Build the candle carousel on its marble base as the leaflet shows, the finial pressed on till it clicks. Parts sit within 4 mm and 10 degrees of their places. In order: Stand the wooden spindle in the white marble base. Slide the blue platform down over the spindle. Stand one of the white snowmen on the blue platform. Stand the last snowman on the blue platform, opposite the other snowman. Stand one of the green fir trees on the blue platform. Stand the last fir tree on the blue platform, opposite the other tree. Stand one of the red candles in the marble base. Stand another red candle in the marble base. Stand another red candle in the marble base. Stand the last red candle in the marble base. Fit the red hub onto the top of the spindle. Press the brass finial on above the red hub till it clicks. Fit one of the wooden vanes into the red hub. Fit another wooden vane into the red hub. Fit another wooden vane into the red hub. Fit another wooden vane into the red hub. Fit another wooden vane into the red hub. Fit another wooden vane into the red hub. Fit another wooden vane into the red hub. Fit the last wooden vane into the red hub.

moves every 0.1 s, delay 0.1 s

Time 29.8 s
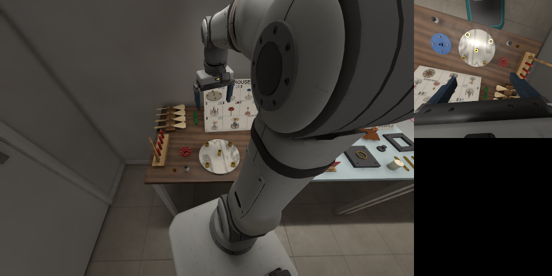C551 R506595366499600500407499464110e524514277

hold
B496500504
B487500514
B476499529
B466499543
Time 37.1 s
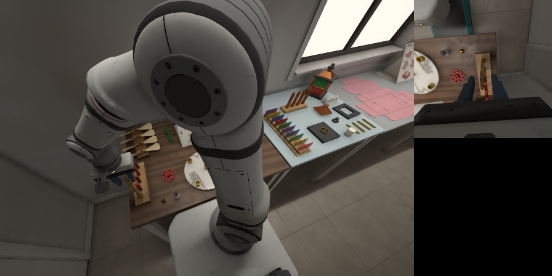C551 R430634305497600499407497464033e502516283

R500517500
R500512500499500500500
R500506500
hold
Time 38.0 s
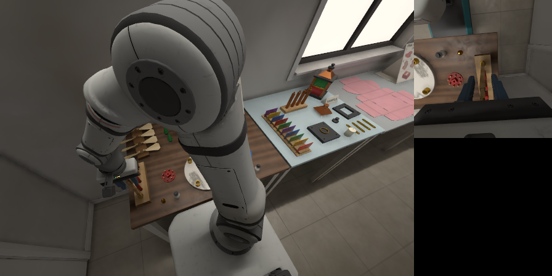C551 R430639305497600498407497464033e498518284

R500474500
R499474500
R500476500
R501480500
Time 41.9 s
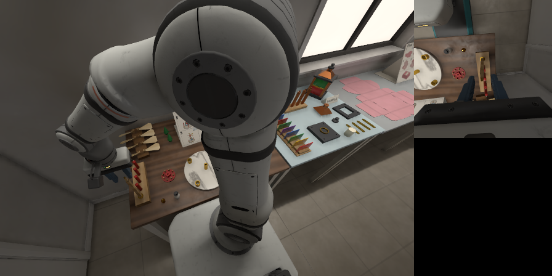C551 R430627305497600499407497463033e505516282

R500526499
R500522500
R500516500
R500511500
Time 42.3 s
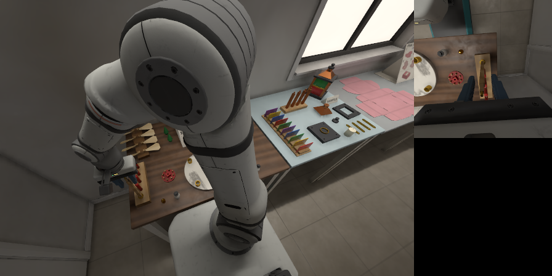C551 R430638305497600498407497464033e498518284

R500506500
hold
hold
hold
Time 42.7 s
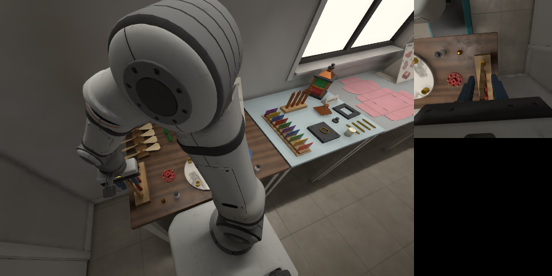C551 R430641305497600498407497464033e496518285

R500499500500500500466
hold
R500500500
hold
hold
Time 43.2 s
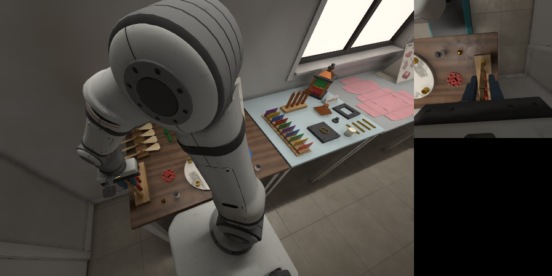C551 R430641305497600499407497464018e496518285

hold
hold
hold
R499498499500500499500
R497496499501500498500
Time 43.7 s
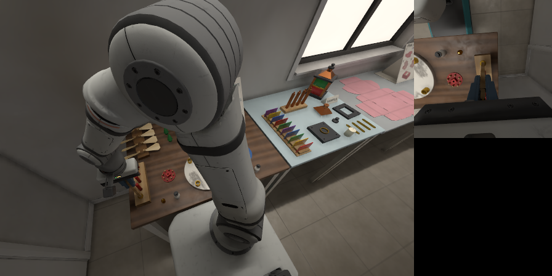C551 R430641305497600498407497464009e496518285

R497492500501500498500
R499486500
R500481500
R500480500
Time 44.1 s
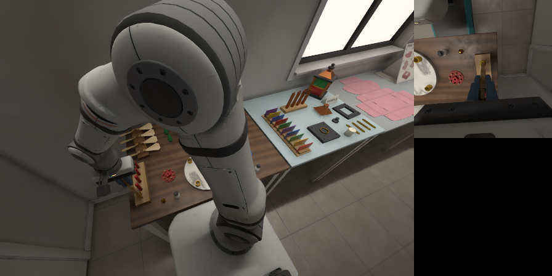C551 R429637305499600499407499464009e497518284

R509480505
R525480514
R541482521
R551486526500500499500
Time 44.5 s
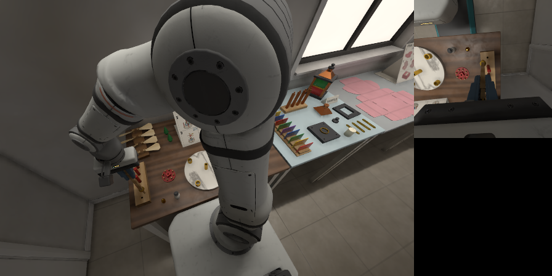C551 R436628309499600499407499464009e506516282

R554491528
R556494528500499499500
R557495528
R558496529
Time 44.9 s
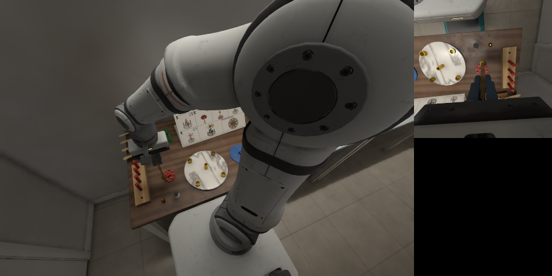C551 R459624321499600498407498463009e521514277

R557497529
R556497530501499498500
R553496529
R549497526
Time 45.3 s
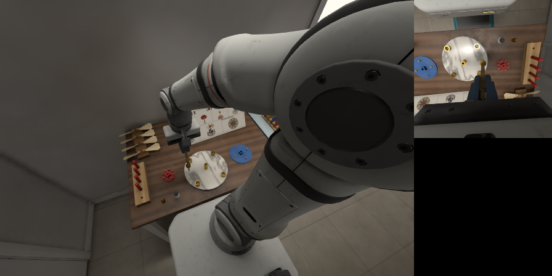C551 R483622334499600499408499462009e528514270

R540498521
R529500516
R517501510500499499500
R507501504
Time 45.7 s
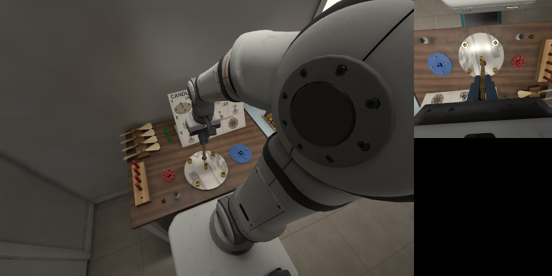C551 R498622342499600499408499462009e527514268

R502500501
hold
hold
R499506501
R499511502500501500500
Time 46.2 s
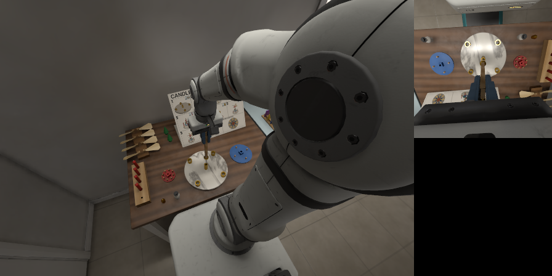C551 R499622343500600499408500461009e527514269

R499511502
R500509500
R500506499
R500506500
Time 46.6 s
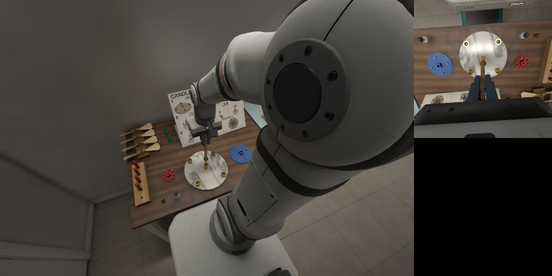C551 R499626343500600499408500462009e526514272

R500508501
R500511500
R500516500
R500518500
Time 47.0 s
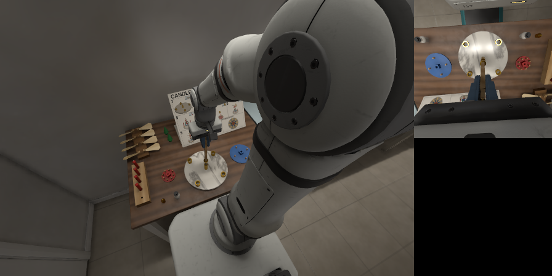C551 R499630343500600499408500462009e525514275

R499516501500500501500
R500513500
R500507500
hold
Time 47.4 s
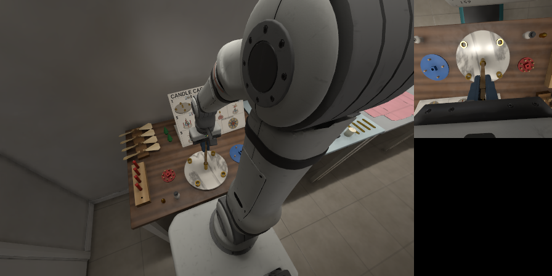C551 R499637343500600499408499462009e523514281

hold
R499502500500500500529
hold
hold
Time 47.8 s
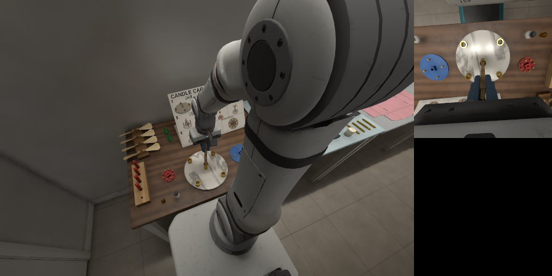C551 R499637343500600499408499462009e523514281

hold
hold
hold
R500498500
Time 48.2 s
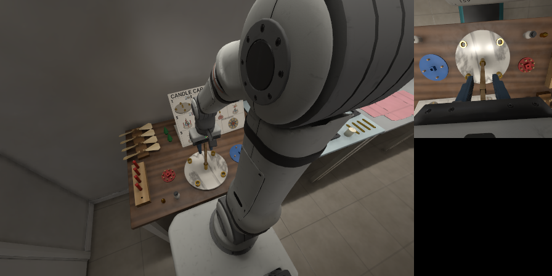C551 R499638343500600499408499462038e522514281

R500488500
R501478500
R501473500
R500472500
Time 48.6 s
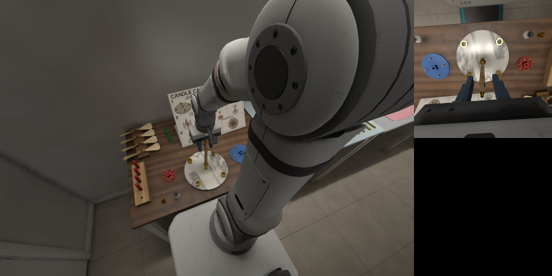C551 R499633343499600499408499462038e524514277

R500472500
R503474501499500499500
R515482508497499498500
R527491515494499496500
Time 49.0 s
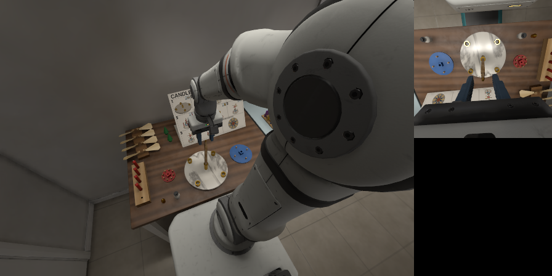C551 R499621344500600499408499462038e527514269

R533506517490498494500
R534520516487497493500
R535533516485497492500
R536541516484496491500
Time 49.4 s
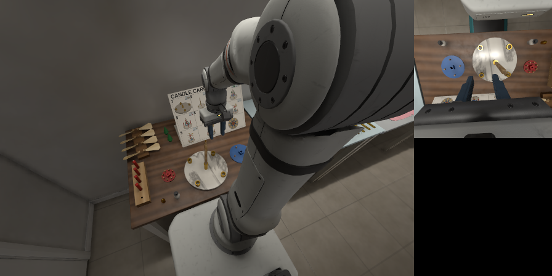C551 R512622350507599486409501459038e523514282

R537545516484496490500
R536545516485497491500
R536545516485497492500
R536545516485496492500
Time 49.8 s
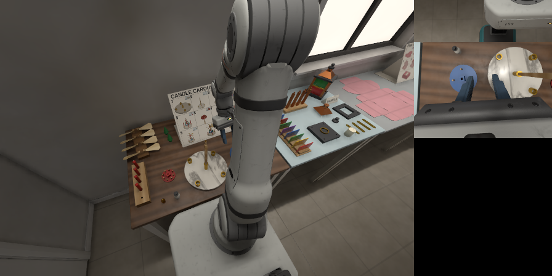C551 R528640357520591464411502454038e522521312

R534545515486496492500
R531543513487497493500
R523538510488498494500
R516532507490498495500
